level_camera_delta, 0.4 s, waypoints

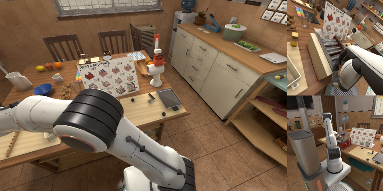R -422 597 329, -1 100 0, 56 1 83, 9, tips 19 45 154, 25 87 156, 9 63 89, -14 59 80, -31 59 73. Base. Head -18 46. Camera 725, 0 72 70, 100 0 0

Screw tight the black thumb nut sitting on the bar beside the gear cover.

R498500501500530499491t509521490i504480490m500500499r500502499l500500500 B500500500 E501500
